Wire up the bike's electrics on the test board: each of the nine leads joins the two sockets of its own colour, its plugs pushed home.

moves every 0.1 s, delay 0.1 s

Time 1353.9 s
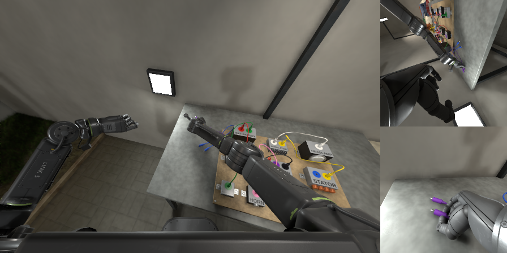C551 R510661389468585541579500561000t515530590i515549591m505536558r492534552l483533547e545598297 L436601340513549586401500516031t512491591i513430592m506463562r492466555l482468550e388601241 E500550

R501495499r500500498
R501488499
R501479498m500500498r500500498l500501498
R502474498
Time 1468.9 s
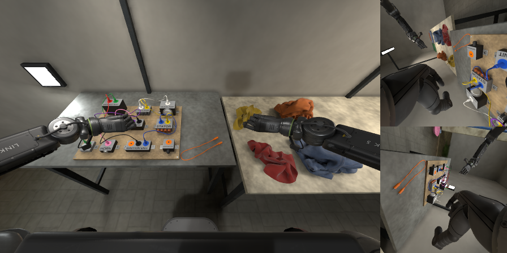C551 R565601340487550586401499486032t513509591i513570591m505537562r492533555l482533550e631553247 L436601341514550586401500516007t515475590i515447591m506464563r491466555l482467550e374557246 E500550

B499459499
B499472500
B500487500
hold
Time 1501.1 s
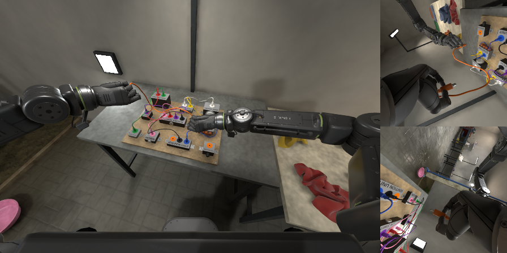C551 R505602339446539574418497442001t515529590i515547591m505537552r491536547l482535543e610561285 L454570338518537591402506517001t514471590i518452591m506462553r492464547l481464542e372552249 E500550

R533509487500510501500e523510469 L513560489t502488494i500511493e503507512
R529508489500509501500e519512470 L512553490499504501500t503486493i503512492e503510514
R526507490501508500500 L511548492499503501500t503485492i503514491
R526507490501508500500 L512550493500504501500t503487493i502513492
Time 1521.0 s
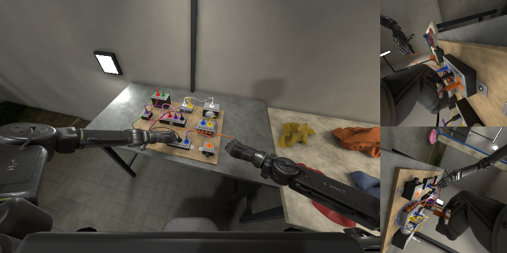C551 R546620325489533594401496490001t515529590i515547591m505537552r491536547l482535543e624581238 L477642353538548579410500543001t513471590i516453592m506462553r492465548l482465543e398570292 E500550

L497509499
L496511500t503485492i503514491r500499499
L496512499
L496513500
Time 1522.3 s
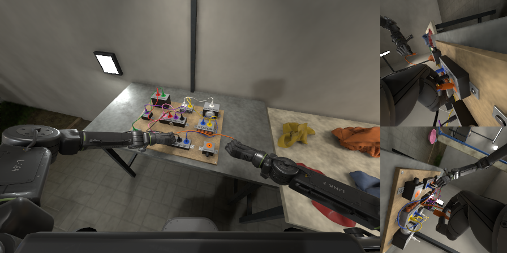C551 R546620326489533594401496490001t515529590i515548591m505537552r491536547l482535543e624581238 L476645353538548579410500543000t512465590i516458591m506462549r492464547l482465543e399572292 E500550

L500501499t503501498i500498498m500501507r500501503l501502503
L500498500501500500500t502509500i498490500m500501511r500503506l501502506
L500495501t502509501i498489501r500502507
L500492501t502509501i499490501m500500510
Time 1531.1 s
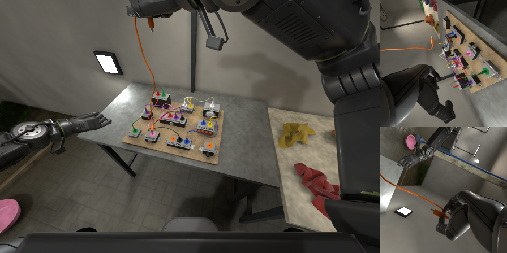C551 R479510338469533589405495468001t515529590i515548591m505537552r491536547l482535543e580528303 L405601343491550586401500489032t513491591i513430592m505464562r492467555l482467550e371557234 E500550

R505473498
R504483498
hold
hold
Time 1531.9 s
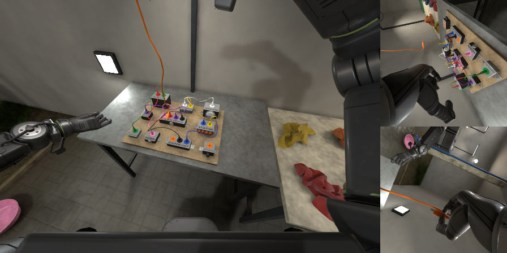C551 R480502338469533589405495468001t515529590i515548591m505537552r491536547l482535543e579525302 L405601343491550586401500489032t513491591i513430592m505464562r492467555l482467550e371557234 E500550

R503499498 L502499498
hold
hold
hold
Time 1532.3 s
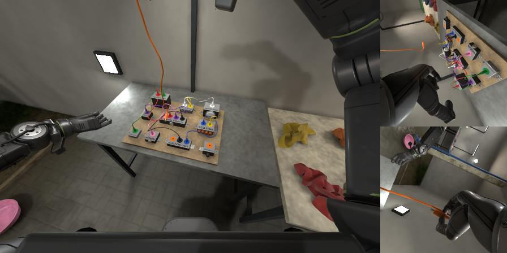C551 R480502338469533589405495468001t515529590i515548591m505537552r491536547l482535543e579525302 L406601343491550586401500489032t513491591i513430592m505464562r492467555l482467550e371557234 E500550

R502500499
hold
hold
hold
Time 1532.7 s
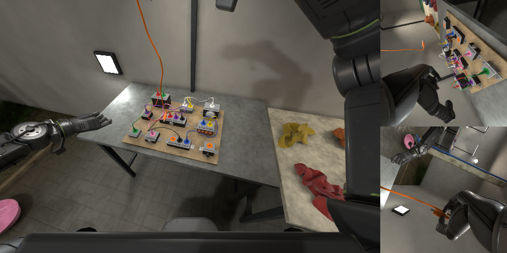C551 R480502338469533589405495468001t515529590i515548591m505537552r491536547l482535543e579525302 L406602343491550586401500489032t513491591i513430592m505464562r492467555l482467550e371557234 E500550

hold
hold
hold
hold
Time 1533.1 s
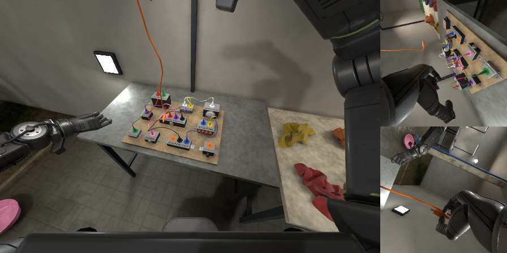C551 R480502338469533589405495468001t515529590i515548591m505537552r491536547l482535543e579525302 L406601343491550586401500489032t513491591i513430592m505464562r492467555l482467550e371557234 E500550

hold
hold
hold
hold
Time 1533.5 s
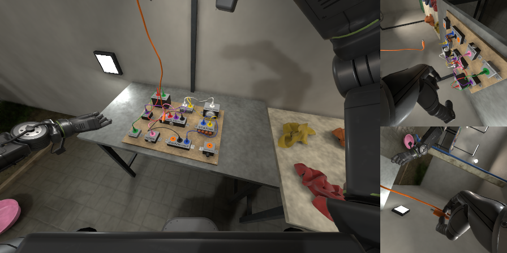C551 R480502338469533589405495468001t515529590i515548591m505537552r491536547l482535543e579525302 L406601343491550586401500489032t513491591i513430592m505464562r492467555l482467550e371557234 E500550

hold
hold
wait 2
L504497498500502498500t500496499i500503499
R502499498 L508495497500503496500t501490499i501509499
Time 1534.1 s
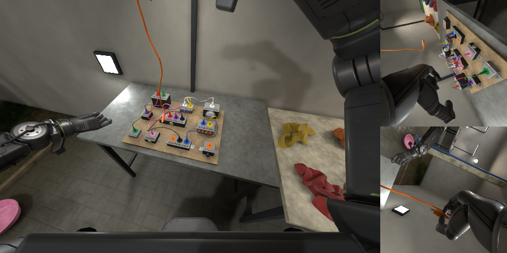C551 R480502338469533589405495468001t515529590i515548591m505537552r491536547l482535543e579525302 L406601343491550586401500489031t513491591i513430592m505464562r492467555l482467550e371557234 E500550

R503498498500499500500 L512493496500506492500t501489499i501511500
R505498498500498500500 L517491494500508488500t502489500i502512501
R508497498500497500500 L523489493500511484500i500505500
R511496498500495500500 L530487491500512482500t501495500i501505500
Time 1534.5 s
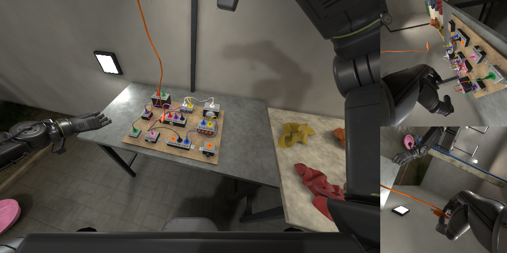C551 R481501338467533589406495467001t515529590i515548591m505537552r491536547l482535543e580525301 L410600341502550586401510496013t514479590i514443592m505464562r492467555l482467550e371558235 E500550

R515495498500493500500 L535486490500513481500t500499500i500501499
R518494498500491500500 L539486489499514480500t499503499i501507498m500500499
R522492497500489500500 L542487489498514480500t500503500i500501500m500499500
R525492497500487500500 L544487488497514480500t500499500
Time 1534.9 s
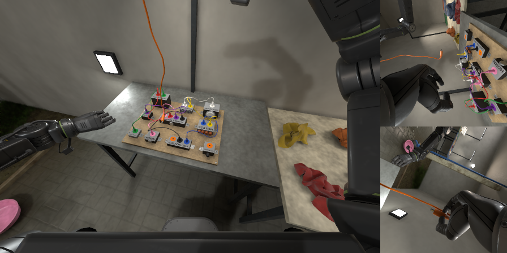C551 R485500338461533586409495460001t515529590i515548591m505537552r491536547l482535543e583528301 L422596338525548584406531510010t514478590i515447591m505464562r492467555l482467550e371557238 E500550

R528490497500485500500 L546488488496514480500t501492498i501505498m500500499r500499499l501500499
R531489498500484500500e512514499 L548489487495514480500t500499500i500499500m500500501r500500501l501500500e502495525
R533489498500482500500 L549489488495514481500t500499500r500500501e505498528
R533488498500482500500 L550490488494514481500m500500501r500500501l500500501e506501530
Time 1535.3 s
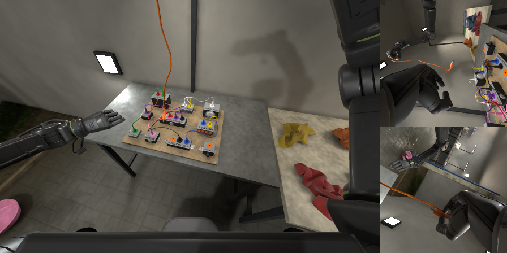C551 R493497337447533578417496445001t515529590i515548591m505537552r491536547l482535543e587532301 L437592334548544576418552522006t515475590i515449590m506463562r492466555l482467549e372555246 E500550

R533488498500482501500 L550490488494514481500
R531488498500482501500 L550491488493514481500
R529489498500483501500e501501500 L550492488492514482500
R527490498500484500500e500495499 L549492488491514482500
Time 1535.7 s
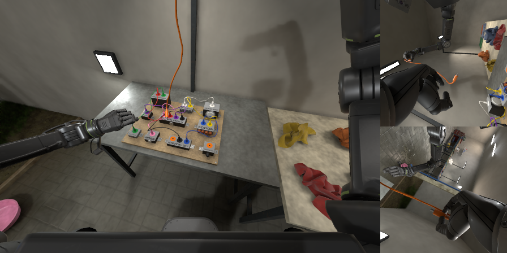C551 R503493336432533565430495429001t515529590i515548591m505537552r491536547l482535543e587535301 L454588330568537564435570529008t514475590i515446591m506463563r492466556l482467550e374555256 E500550

R524491498500486500500e502492497 L549493489490514483500
R521492498500488500500e500492498 L548493490490513483500
R516494499500491500500e500492498 L547494491489513483500
R513495499501493500500e500493498 L545495492488513483500
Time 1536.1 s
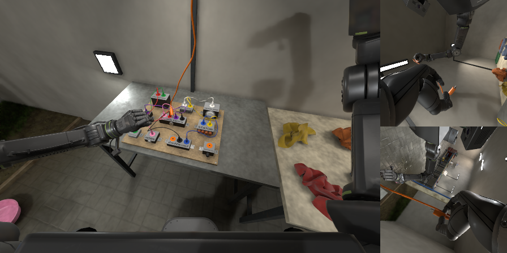C551 R510490336422533553442495419001t515529590i515548591m505537552r491536547l482535543e588533300 L471586327583528548455584529008t514475590i515446591m506463563r492466556l482467550e379558269 E500550

R509496499500495500500 L542495494488514484500
R507497498500496500500 L540495495488514485500
R504498498 L535496498488512487500
L529497500489510489500
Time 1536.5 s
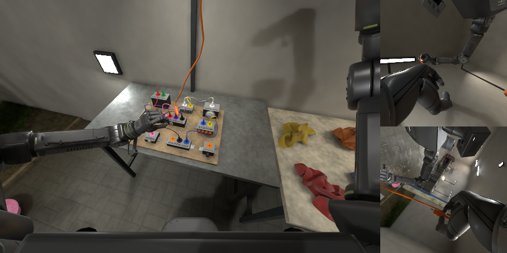C551 R513489336419533549447495415001t515529590i515548591m505537552r491536547l482535543e588531300 L485584324594518531475594522008t514475590i515446591m506463563r492466556l482467550e387563281 E500550

R501499498 L523498502492507492500
L518499503495505495500
L512499503
hold
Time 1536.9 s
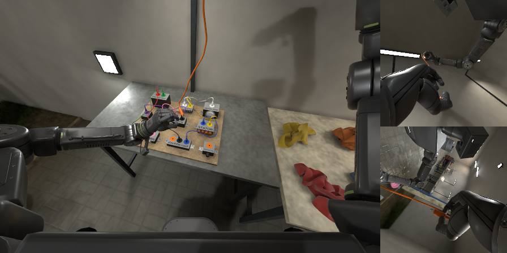C551 R514489335419533548448495415001t515529590i515548591m505537552r491536547l482535543e588531300 L492583325597511521485598515008t514475590i515446591m506463563r492466556l482467550e393566287 E500550

hold
hold
hold
hold
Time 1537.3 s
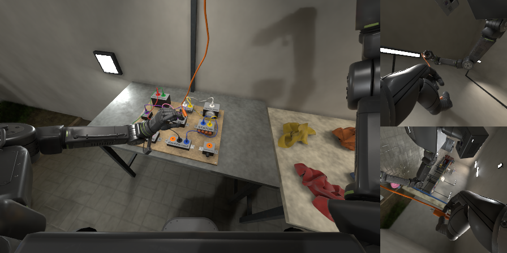C551 R514489335419533548448495415001t515529590i515548591m505537552r491536547l482535543e588531300 L493583326597511521486598514008t514475590i515446591m506463563r492466556l482467550e393566287 E500550

L500500499
R499499498 L499500499
hold
L499500499
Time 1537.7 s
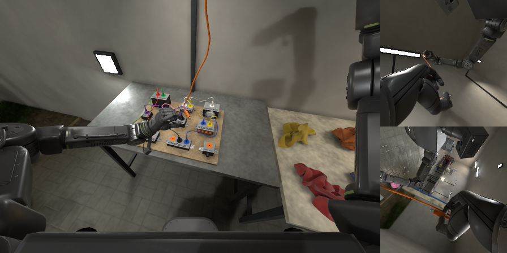C551 R513489335419533548448495415001t515529590i515548591m505537552r491536547l482535543e587531300 L493583326597511521486598514008t514475590i515446591m506463563r492466556l482467550e393566287 E500550

hold
hold
hold
hold
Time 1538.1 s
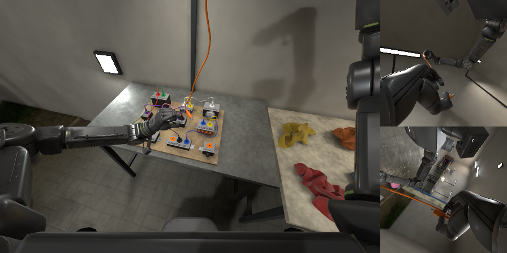C551 R513489335419533548448495415001t515529590i515548591m505537552r491536547l482535543e587531300 L493584326597511521486598514008t514475590i515446591m506463563r492466556l482467550e393566287 E500550

hold
hold
hold
hold
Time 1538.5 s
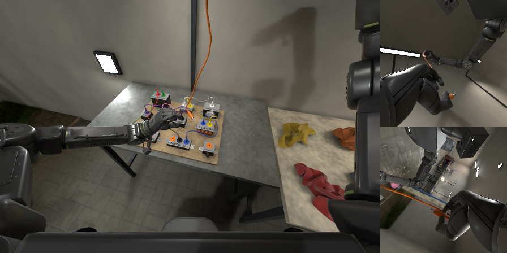C551 R513489335419533548448495415001t515529590i515548591m505537552r491536547l482535543e587531300 L493584326597511521486598514008t514475590i515446591m506463563r492466556l482467550e393566287 E500550

hold
hold
hold
hold
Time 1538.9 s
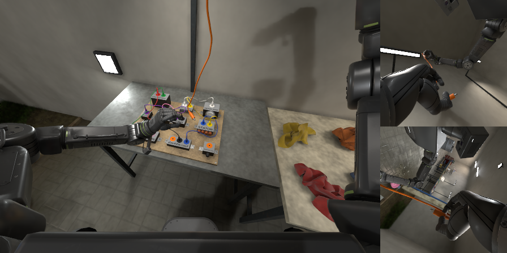C551 R513489335419533548448495415001t515529590i515548591m505537552r491536547l482535543e587531300 L493584326597511521486598514008t514475590i515446591m506463563r492466556l482467550e393566287 E500550

hold
hold
hold
hold
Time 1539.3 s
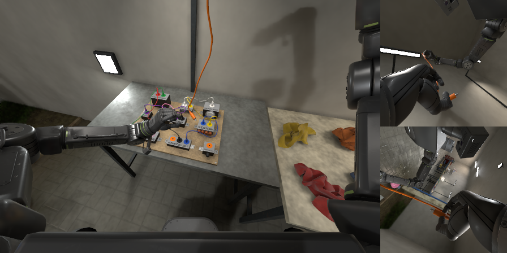C551 R513489335419533548448495415001t515529590i515548591m505537552r491536547l482535543e587531300 L493584326597511521486598514008t514475590i515446591m506463563r492466556l482467550e393566287 E500550

hold
hold
hold
hold
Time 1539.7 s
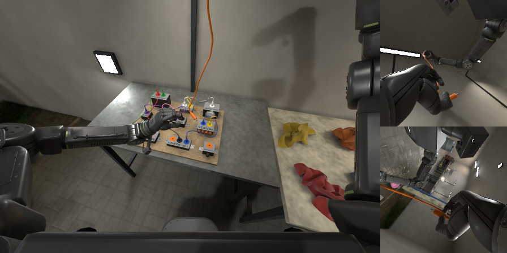C551 R513489335419533548448495415001t515529590i515548591m505537552r491536547l482535543e587531300 L493584326597511521486598514008t514475590i515446591m506463563r492466556l482467550e393566287 E500550

hold
hold
hold
hold
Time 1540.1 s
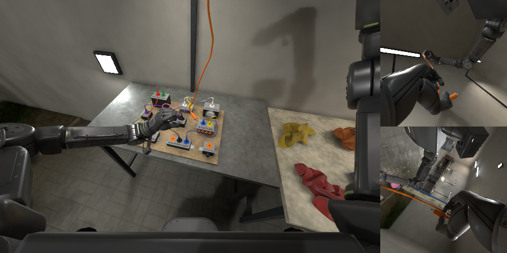C551 R513489335419533548448495415001t515529590i515548591m505537552r491536547l482535543e587531300 L493584326597511521486598514008t514475590i515446591m506463563r492466556l482467550e393566287 E500550

hold
hold
hold
L503500500500501499500
L508500501e508500508
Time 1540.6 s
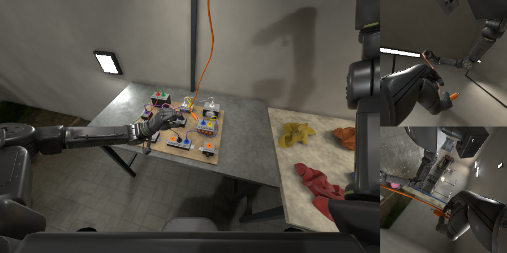C551 R513489335419533548448495415001t515529590i515548591m505537552r491536547l482535543e587531300 L493584326597511521486598514008t514475590i515446591m506463563r492466556l482467550e393566288 E500550

L514500504499501498500e514502513
L519500507
L522500510
L523500511
